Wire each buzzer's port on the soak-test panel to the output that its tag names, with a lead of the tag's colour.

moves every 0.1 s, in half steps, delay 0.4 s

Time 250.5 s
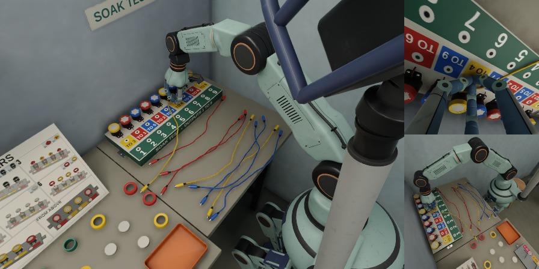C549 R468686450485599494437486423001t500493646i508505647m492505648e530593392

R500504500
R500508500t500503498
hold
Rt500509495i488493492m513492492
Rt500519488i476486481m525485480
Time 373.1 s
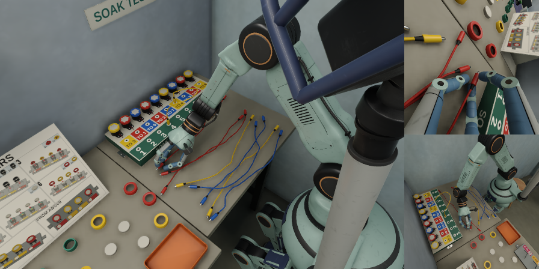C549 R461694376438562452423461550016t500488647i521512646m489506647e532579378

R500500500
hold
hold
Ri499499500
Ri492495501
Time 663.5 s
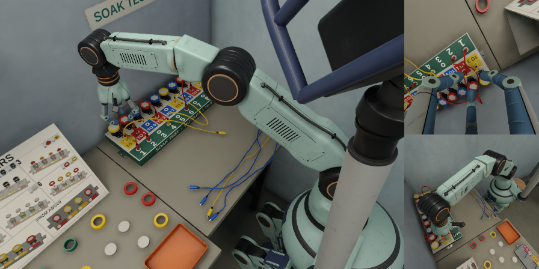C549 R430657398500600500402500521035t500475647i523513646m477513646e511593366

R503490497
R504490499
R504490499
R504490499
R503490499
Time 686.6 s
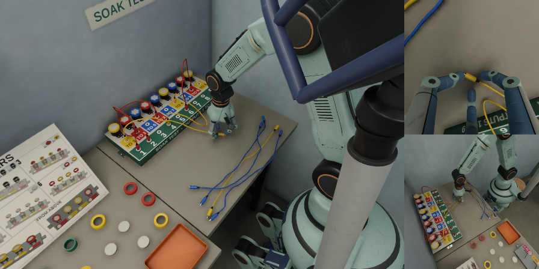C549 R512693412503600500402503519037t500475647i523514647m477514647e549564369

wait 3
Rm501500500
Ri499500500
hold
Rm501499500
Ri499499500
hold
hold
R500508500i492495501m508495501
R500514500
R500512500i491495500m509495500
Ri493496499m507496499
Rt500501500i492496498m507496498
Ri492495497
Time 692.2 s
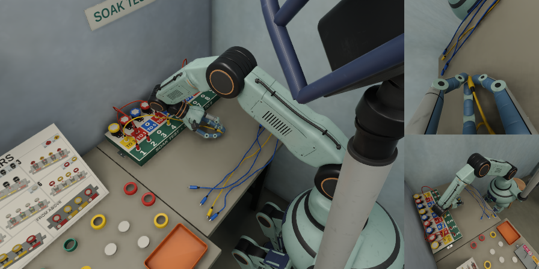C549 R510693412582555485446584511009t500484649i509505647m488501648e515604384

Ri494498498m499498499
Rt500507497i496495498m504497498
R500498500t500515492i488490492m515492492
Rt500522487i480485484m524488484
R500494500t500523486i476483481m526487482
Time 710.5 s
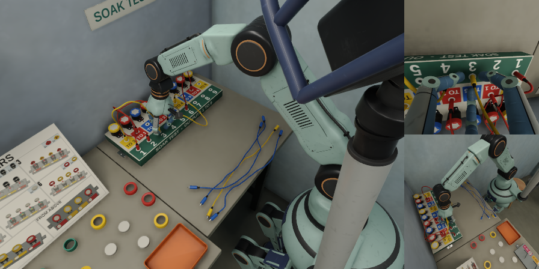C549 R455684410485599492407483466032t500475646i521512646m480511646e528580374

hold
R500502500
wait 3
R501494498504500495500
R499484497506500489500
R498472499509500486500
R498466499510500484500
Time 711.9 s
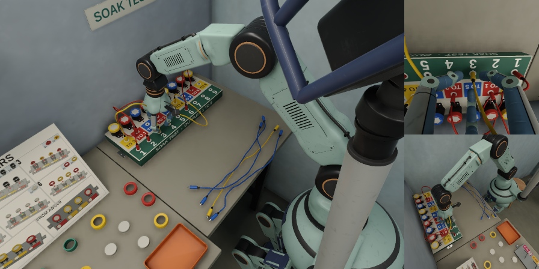C549 R455679410495600498406494465036t500474647i522512646m477513646e527580371

hold
hold
R500494500
R500490500
R500490500
R500490500
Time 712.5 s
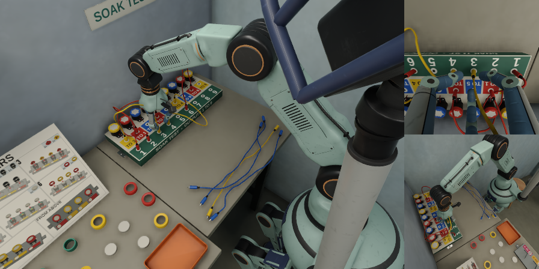C549 R455677410500600501406501465036t500474647i522512646m477513646e525580371

R500488500
R500488500
R500488500
R500490500
R500490500
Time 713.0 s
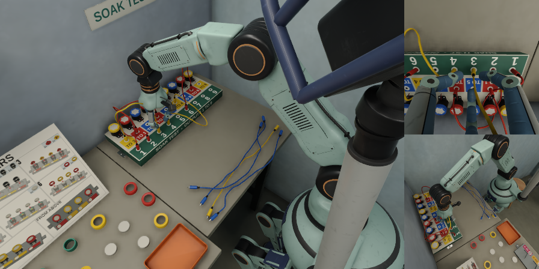C549 R455674410500600501406500465036t500474647i522512646m477513646e526580370

R500488500
R500488500
R500488500
R500490500
R500490500
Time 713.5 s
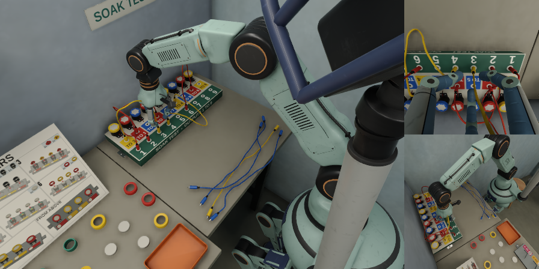C549 R455671410500600501406501465036t500474647i522512646m477513646e527579370

R500488500
R500488500
R500490500
R500490500
R500490500
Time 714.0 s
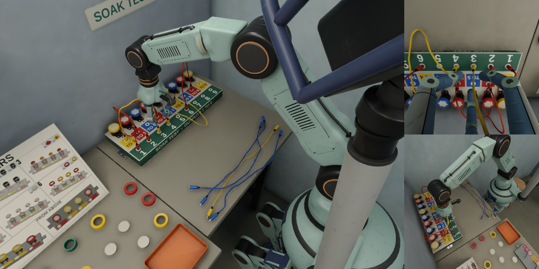C549 R455668410500600501406501465036t500474647i522512646m477513646e527578369

R501488498
R500488500
R500488500
R500490500
R500490500
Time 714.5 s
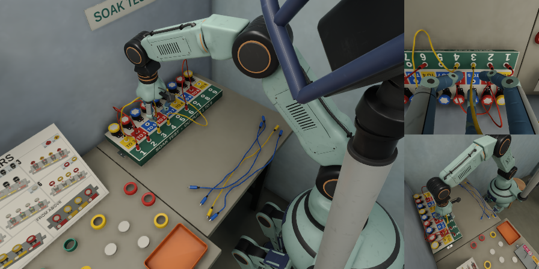C549 R455665410500600501406501465036t500474647i522512646m477513646e528577369

R500488500
R500488500
R500488500
R500490500
R500490500
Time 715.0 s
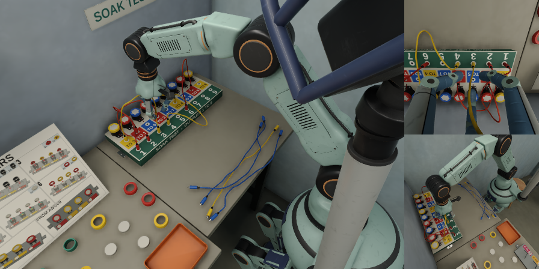C549 R455662410500600501406501465036t500474647i522512646m477513646e529577369

R500488500
R500488500
R500490500
R500490500
R500488500
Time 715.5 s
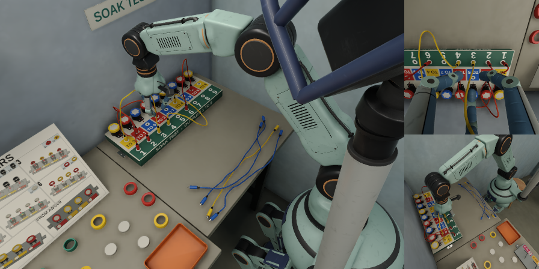C549 R455659410500600501406500465036t500474647i522512646m477513646e529576368

R500488500
R500490500
R500490500
R500488500
R500488500
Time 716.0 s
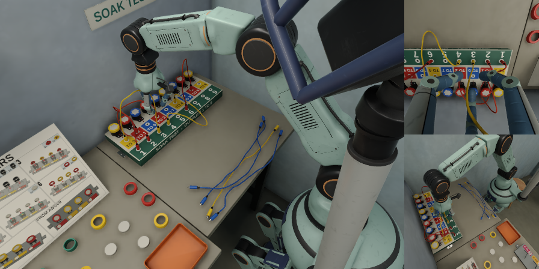C549 R455656410500600501406500465036t500474647i522512646m477513646e530575368

R500490500
R500490500
R500488500
R500488500
R500488500
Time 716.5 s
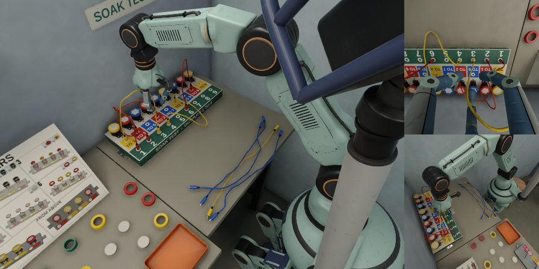C549 R455653410500600501406500465036t500474647i522512646m477513646e530575368

R500490500
R500490500
R500488500
R500488500
R501488498
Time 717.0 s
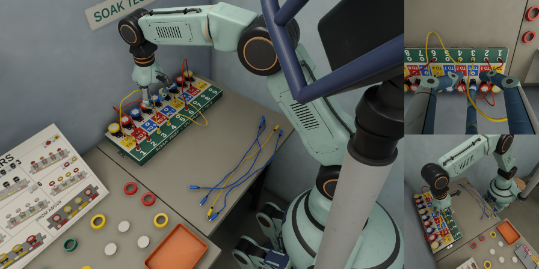C549 R455650410500600501406501465036t500474647i522512646m477513646e530575368

R501490498
R500490500
R499488502
R500488500
R500490500
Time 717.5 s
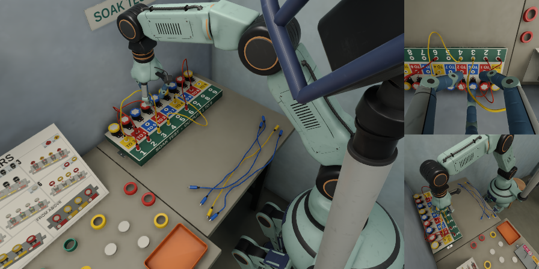C549 R455647410500600501406500465036t500474647i522512646m477513646e531574367

R500490500
R500490500
R500488500
R500488500
R500490500
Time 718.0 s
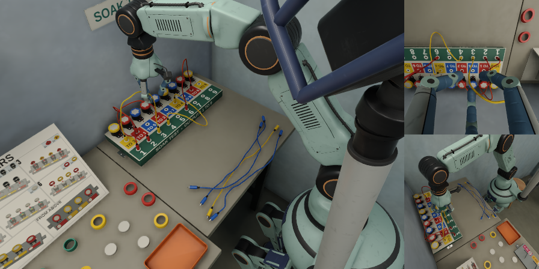C549 R455644410500600501406500465036t500474647i522512646m477513646e531574367

R500490500
R500488500
R500488500
R500490500
R500490500
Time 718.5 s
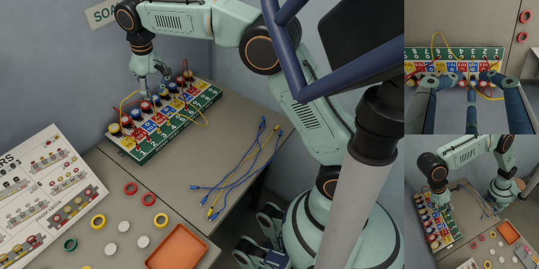C549 R455641410500600501406500465036t500474647i522512646m477513646e531574367

R500490500
R500488500
R500488500
R500490500
R500490500
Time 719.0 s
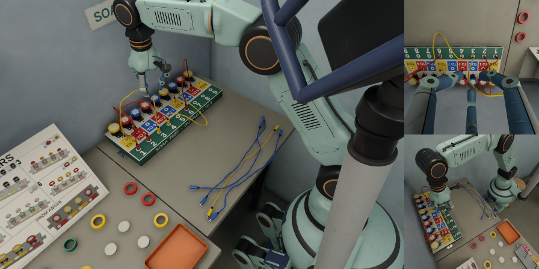C549 R455637410500600501406501465036t500474647i522512646m477513646e531574367

R500488500
R500488500
R501490498
R501494498
R500498500
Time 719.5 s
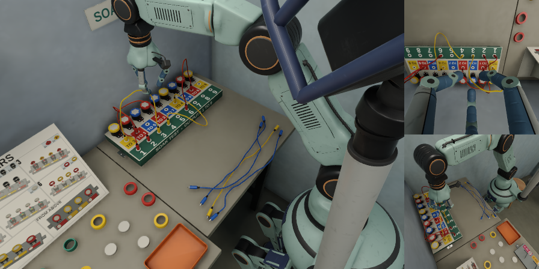C549 R455634410500600501406501465036t500474647i522512646m477513646e531574367

hold
hold
R503492499
R506482496
R515470482
R525468464
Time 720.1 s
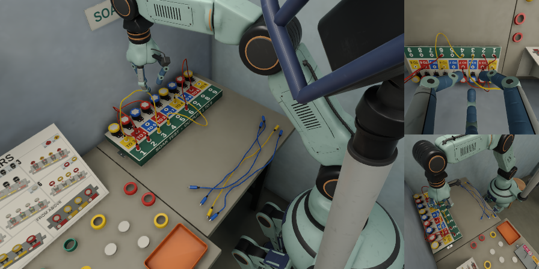C549 R455632410500600501406501465036t500474647i522512646m477513646e531574367

R536488438500498500500
R542518419
R544544414498496499500
R541560417
R536568426
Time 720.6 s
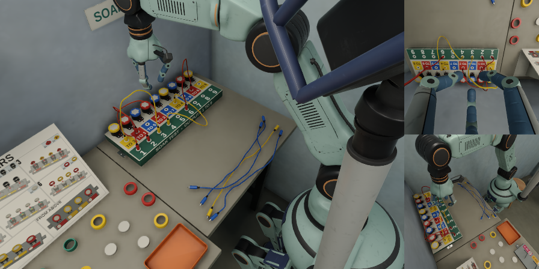C549 R458627406500600501406500465036t500474647i522512646m477513646e535570364

R532574431500498500500
R534580433500496500500
R532582437
R530584438498498499500
R529584440498498499500
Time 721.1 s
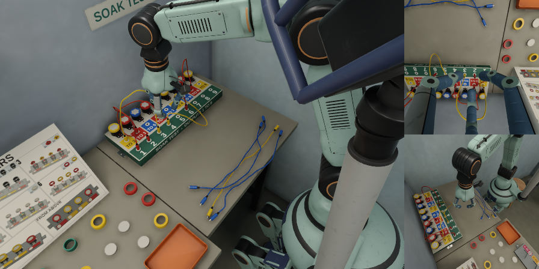C549 R469639384500600501407500463036t500474647i522512646m477513646e549559354

R528586444498496499500
R524588449
R517584462
R510572476499498502500
R506552487
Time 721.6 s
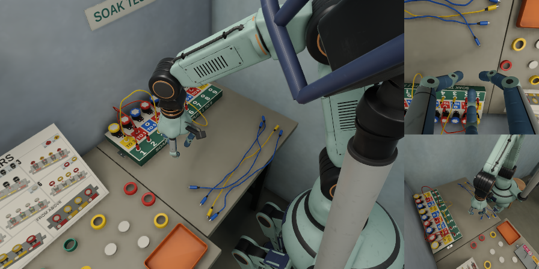C549 R478662367500600501408501461036t500474647i522512646m477513646e553557350

R504534495
R501518498
hold
hold
hold
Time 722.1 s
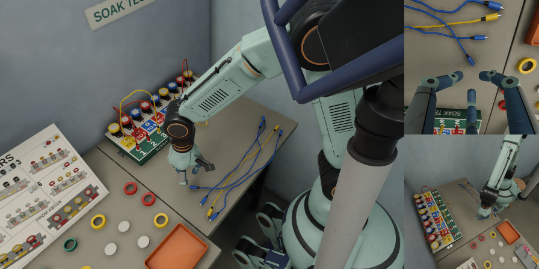C549 R482682358500600501409500459036t500474647i522512646m477513646e546560350

hold
R504504499
R508510496500498500500
R513518492500496500500
R517528489501494498500
R514530490
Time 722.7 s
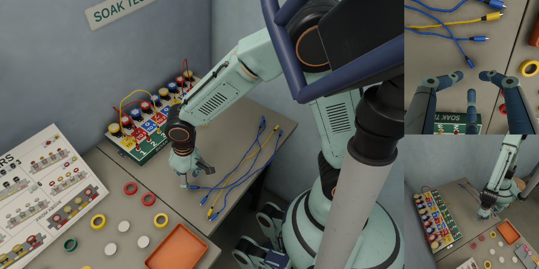C549 R483685357500600500409500459036t500474647i522512646m477513646e545560350

R511532493500496500500
R508528496
R504522499
R500516500
R500510500
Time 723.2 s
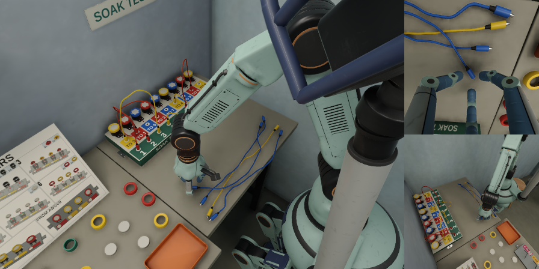C549 R486691355500600501410501455036t500474647i522512646m477513646e543561350

hold
R500504500i500501501
hold
Ri499502502
Rt500509501i492497501m508495501
Rt500509502
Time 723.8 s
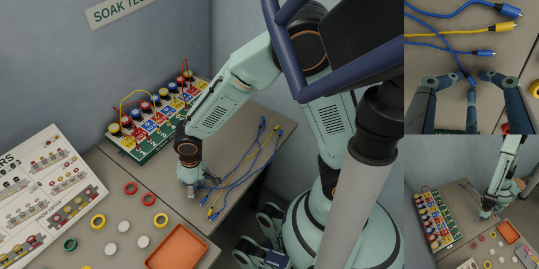C549 R487695355500600501411500455035t500474646i521512646m477513646e540563351

Rt500508503m508495501
Rt500501503i499500502m509495500
Rt500502501i497499500m508495498
Rm504498499
Rm500500499
Ri497499500
Ri496499500m498502499
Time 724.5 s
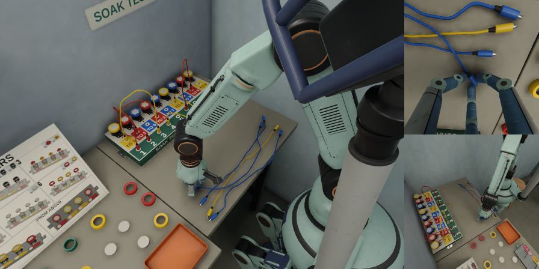C549 R487695355501600501411501455019t500482649i514509648m485508648e540563351

Ri495498500m499502499
Ri495498500m499502499
Ri495498500m501502500
Ri496499500m502502500
R497510501499498502500i497500500m504501501
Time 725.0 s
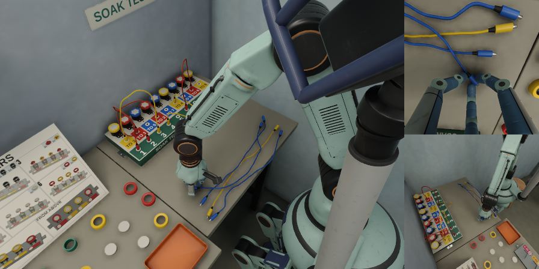C549 R487695355501600501411501455016t500482649i513509648m488507647e540563351

R498510499499490502500i498500500m505501501
R497510497500482500500
R494510494500474500500m502500499
R492510491500466500500
R492510487500464500500m503501497
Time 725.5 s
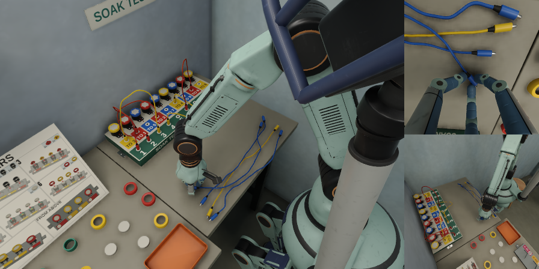C549 R487694355500600500411501454015t500482649i510507649m487507646e540563351

R491508484500464500500m505502497
R489508482500464500500i499501500m506503497
R490508480499464502500m507503498
R490508480499462502500
R489508482500464500500
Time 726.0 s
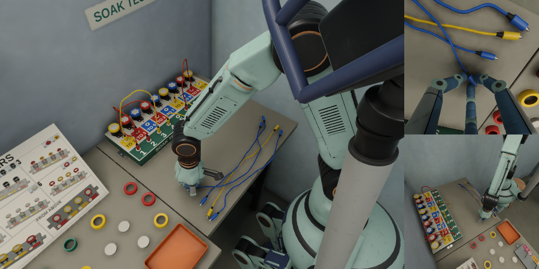C549 R486694353501600501425501433014t500481650i510507649m487506647e539563350

R491508484500464500500
R494508487500464500500
R495508490500470500500
R496508492498476499500
hold
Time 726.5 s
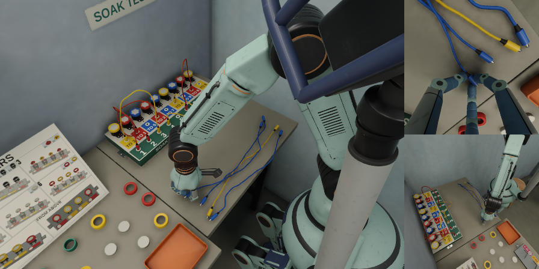C549 R484695349500600501452501412014t500481650i511506649m489507645e538564349

R501508498499496502500
hold
hold
Rt500489500i509505501m491505500
Rt500491497i508504499m492504499
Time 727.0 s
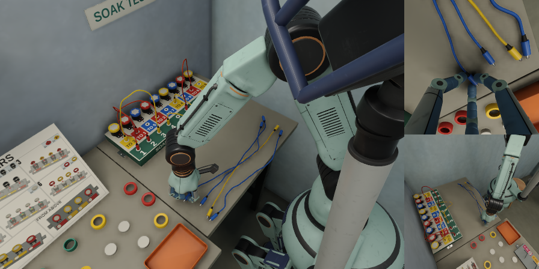C549 R482695347501600500474501403014t500481650i511507649m489508645e537564348

Rt500491497
Rt500491496i508505500m492505499
Rt500486498i512508502m494504500
R500502500t500493502i517511505m496502501
Rt500499503i513509504m499501501
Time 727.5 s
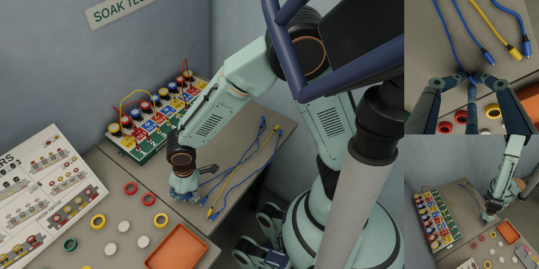C549 R482695347500600500475500403022t500477648i513507648m484510645e537564348

Rt500504503i507506504
Rt500504502i502503503m501500500
Ri496499502
Rt500502501i492496501
Rt500503500i492496501
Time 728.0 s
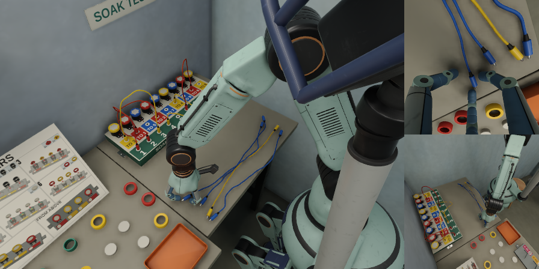C549 R482695347500600500474500403042t500464647i521512647m477514645e537564348

Rt500501500i492495501
Ri497498501
R497506501500510500500t500499500i503501502
R499506502500520500500i510504502
R500504500502530501500i511505501
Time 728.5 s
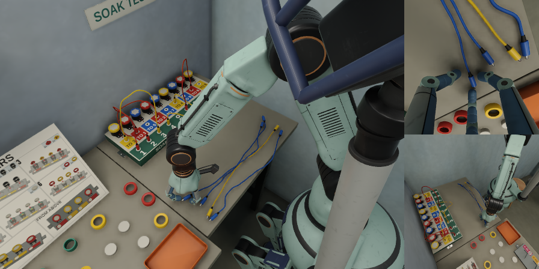C549 R483695346500600500474500403035t500469649i516510649m478514645e537564348

R500500500502536501500i509505500
R500496500500538500500i508506500
R500494500497540501500i509508500
R500492500499540502500t500502499i502503499m500499501
R500488500500540500500t500503498i499500499
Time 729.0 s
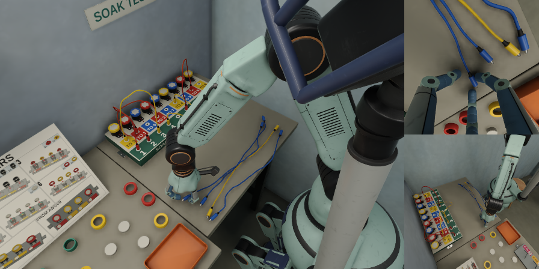C549 R482695347500600500462500408034t500469649i515508649m478514645e537564348

R501488498498538499500t500503498i496497498
R500488500498538499500t500502499m500499501
R499490502500538500500t500502499
R499490502499538502500
R500488500499538502500
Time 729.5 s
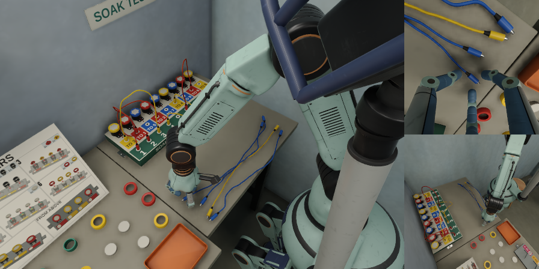C549 R482693347500600500431500428040t500471648i524515649m477514646e539563348

R502488501500538500500
R499490502498538499500
R499490504498538499500
R501490504500538500500
R501490504500538500500
